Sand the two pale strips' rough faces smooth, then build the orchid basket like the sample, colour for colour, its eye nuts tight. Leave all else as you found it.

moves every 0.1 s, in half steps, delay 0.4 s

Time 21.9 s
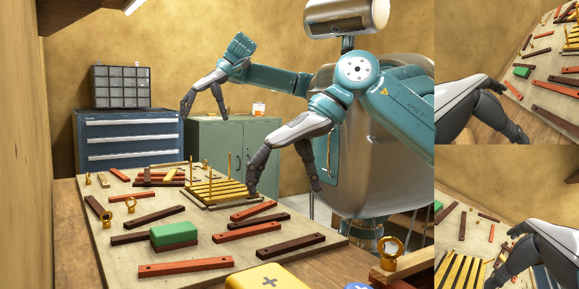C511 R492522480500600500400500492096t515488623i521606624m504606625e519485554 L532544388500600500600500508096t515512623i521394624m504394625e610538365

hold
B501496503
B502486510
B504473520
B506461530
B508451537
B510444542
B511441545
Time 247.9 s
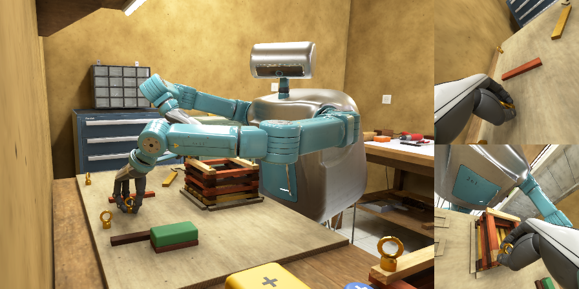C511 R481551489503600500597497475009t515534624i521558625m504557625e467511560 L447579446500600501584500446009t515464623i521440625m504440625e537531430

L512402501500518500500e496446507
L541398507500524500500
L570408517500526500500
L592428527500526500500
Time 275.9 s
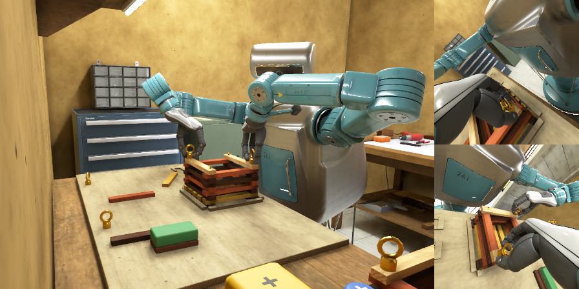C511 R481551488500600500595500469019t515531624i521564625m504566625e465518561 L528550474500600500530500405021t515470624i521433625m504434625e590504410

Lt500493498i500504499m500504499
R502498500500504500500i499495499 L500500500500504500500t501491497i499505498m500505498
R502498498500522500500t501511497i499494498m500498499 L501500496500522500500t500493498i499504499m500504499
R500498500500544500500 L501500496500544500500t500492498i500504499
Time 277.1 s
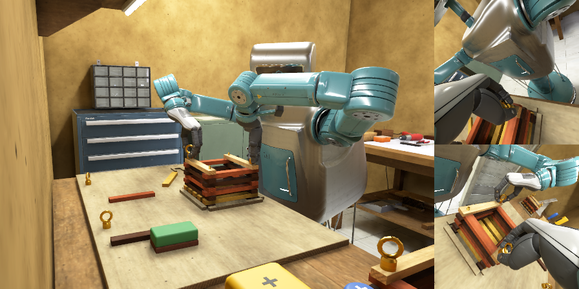C511 R481551489500600502561501420011t515535624i521560625m505562624e462515574 L527551473500600500471500404010t517465624i521441624m504440625e578504411

R498500500500584502500t500509497m500495498e528432494 L500498502498582500500t499493498i500503500m500504499e439492534
R496500499500582502500i500494498 L502500502498582500500t499492497i499503499m500505498
R496498499500572502500 L504498501500572502500t499490497i499503499
R495498497500558500500t500507498i500496499m500496499 L504498501500556502500t499491497m500504498e475496519
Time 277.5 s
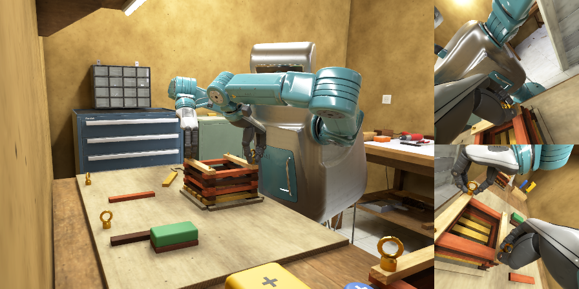C511 R482551488501600501505501400009t516537623i521558625m504563625e463505582 L527551473500600501421501438010t516465624i521441624m504440625e562504417

R494498499500536500500t500502499i499499499m500499499 L504496501498532500500t499497499i501500500m500501500
R496496501500510502500t500500499i499501500m500501500 L504496501498508500500t499500500i501499501m500499501
R495498505502478502500t500499500i499502500m500502500 L500498500500476500500t499500500i501498501m500498501
R496500507502450500500t500499500i500502500m500502500 L498500500500446502500t499500500i500497500m500497500
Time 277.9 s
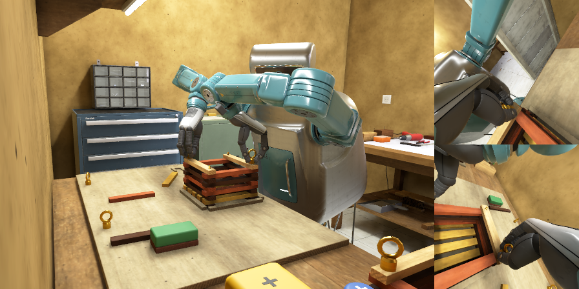C511 R482551488501600500452500412009t516537623i522558624m504563625e469493579 L527551473500600501401500489009t516466624i521443624m504441625e550504423

R496500507502426500500t500498500i500501500m500503500e474544535 L498500500500424502500t500501500i500496500m500497500e543498471
R495500505502412500500t500493500i500504499m500506500e470558526 L498500498500412500500t500505499i500493500m500493499
R495500503500406500500t499490501i500508500m500507501 L501500496500406500500t500509500i500490501m500491500
R495502503500404500500t499491501i500509500m500504501 L503500497500406500500
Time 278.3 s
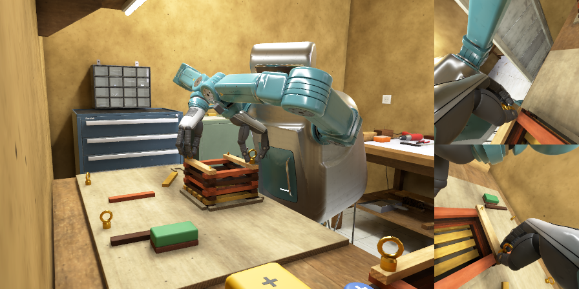C511 R482550488501600500454500411013t516535623i521561625m504564625e470492578 L527550473501600500401501486013t516468624i522442625m504439626e549504424

R496502501500404500500i500506500 L504500499500406500500t499505501i500495501e585502466
R496500499500402500500t500497500i500501500 L504500499500404500500t499502500i500497500
R498500500500400500500e503538429 L504500501500402500500e595502476
R500502498500400500500t500502500i500500501m500498499 L503502503502402500500t500497500i499503500m501503500
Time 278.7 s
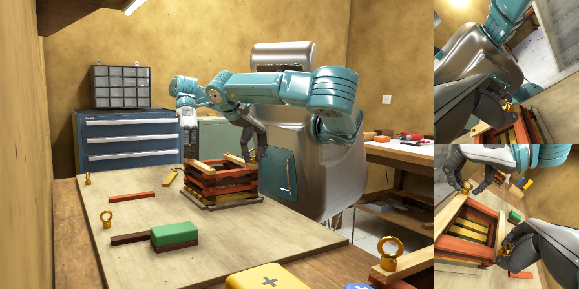C511 R481550489500600501515501401028t516527624i521569625m504571625e464503583 L527550472500600500429500430028t516474624i522433625m504430626e561503417

R505502497500412500500t500508500i500495500m500492499 L503500507502414500500t500491500i499509500m501508499
R505502497500428500500t500511500i500489500m500488500 L503500507502428500500t500488500i500512500m500513499e562500497
R502500500500454502500t500510500i500488500m500489500 L501498506500456500500t500494500i500504500m500506500
Rt500501500i500499500m500501500 L500498502500482500500t500498499i500502499m500500499
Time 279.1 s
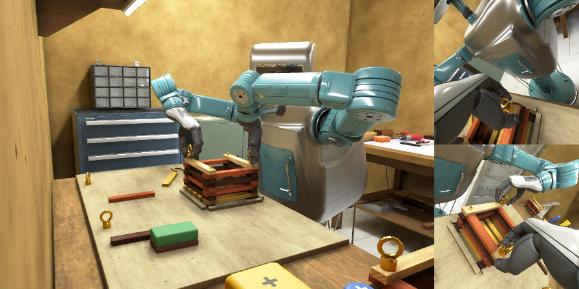C511 R480550489500600501576500435033t515523624i521572625m504571626e462515573 L528550472500600499492499400034t515477624i522429625m504428626e579504411

R500500500500496502500t500504498i500499499m500501499 L500500500t501495498i500504498m500501499
Rt501509497i500497498m500499499 Lt501490496i500507497m500503498
Lm500503499
Rt501508498m500498499 Lt500494498i499506498m500504499
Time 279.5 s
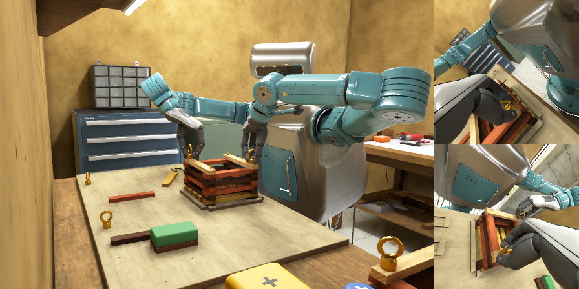C511 R481550489500600500597500475014t515532625i521561626m504560626e466518559 L528550474500600500535500406015t515468624i521438626m504437626e592504410

R500500498500504500500t501509497i500498499m500498499 L500500498500504500500
R500500498500522500500t501510497i500497499m500497499e492494525 L499500496500522500500
R500500500500544500500 L499500496500544500500
R502500500500566500500t500508498m500496499 L497500495500564500500t500493498i500507498
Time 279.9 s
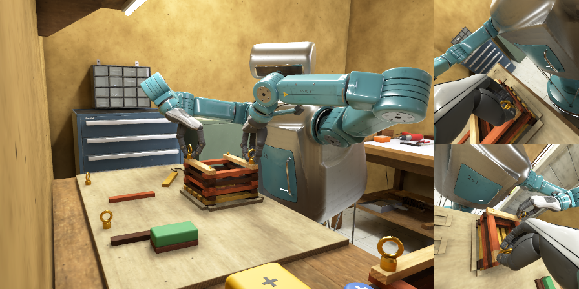C511 R481551489500600500597500475011t516534624i521559624m504561625e466518559 L528551474500600500536500407010t516464622i521440624m504437625e592504410

R502500500500578500500t499505499i499499500m500496499e482484574 L497500493500576500500t500492498e430494509
R502500498498582500500 L497500495500582500500t499493498m501504498
R502500498498584500500t500506498i500498500 L497500497500584500500
R502500498500584500500t501508497i500496499e504454554 L496500499500584500500t498493498e421494526
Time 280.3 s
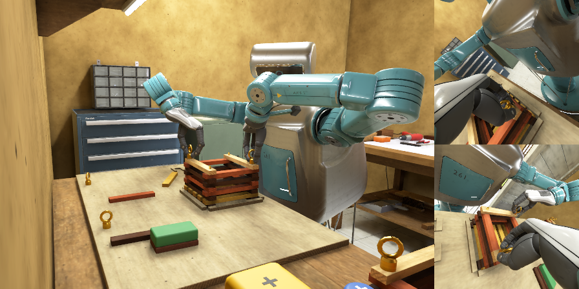C511 R481551489500600501589501455010t516536623i521559624m504562625e465517563 L528551473500600500515500401010t517464623i521440624m504438625e589505410

R502498498500584500500t501510497m501495498 L496498501500582500500
R503498497498582500500t501508498m501496498 L496498501498582500500
R505500497498582498500t501506498i500498499m500496498e525432508 L496500501498584500500e430496532
R503498497498584498500t501508497i500497499 L495500503500584500500t498491497i499506498m500505498
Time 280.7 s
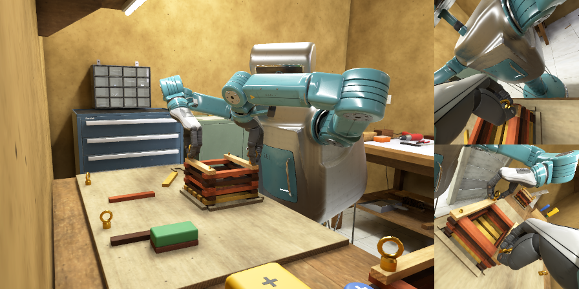C511 R482551489499600500548501412010t515535623i521559624m504562625e462513577 L527551472500600500456500410009t517463623i521441624m504438625e574505412

R503498495500584500500t501510497m500495498 L497500503500580500500e445496535
R501498494500574500500t502510497i499496499 L499500504500570502500
R501498494498558500500t501507498i499498499m500496498 L502498502500556502500t498494498i500505499m500504499
R501496496498534500500t500502500i500499500m500498500 L502498502500534500500t499498500i500502500m500501500e484492515
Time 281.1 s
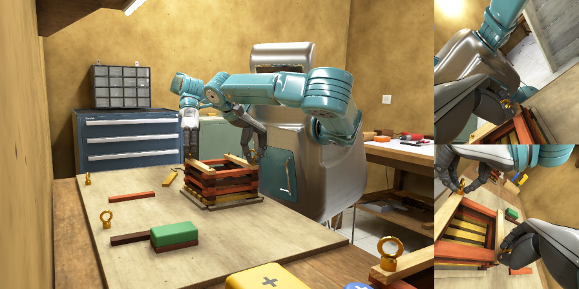C511 R482551488500600501490500401010t515535623i521559624m504562625e465500583 L527551472500600500413500452009t517463623i521441624m504438625e558504418

R500496498500508500500t500499500i501501500m500501500 L502498502498508500500t500501500i500499500m500499500
R502498500502476500500t500499500i501502500m500502500 L500498500498476500500i500498500m500498500
R501500504502448498500t500499499i500503500 L498500500500448500500t500501500i500498500m500497500
R499500506500426498500t500498499i500503500m500502499e471544537 L497502497500426500500t499502500i500497500m500497500e542500468
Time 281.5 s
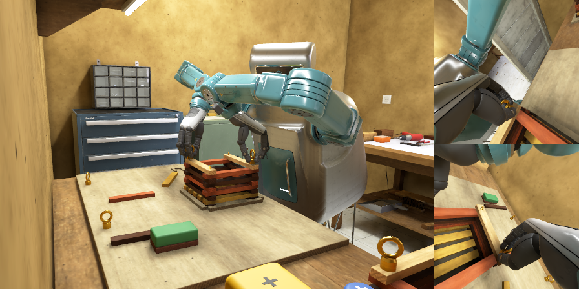C511 R482551487500600500445500416010t515535623i521558624m504562625e471489577 L527551473500600501400500496009t517464623i521442624m504439625e549504424

R497500505500414500500t500493500i500506501m500506500 L498500498500412500500t499506500i500494500m500495500
R495500503500408500500t501491501i500508501m500508500e462586512 L500500498500406502500t499509501i500490500m500493500
R493502503500406500500t501492501i500507501m500505500 L503500497500406500500t499509501i500490500e576502463
R493504503500402500500i500505501 L504500499500406500500i500495500
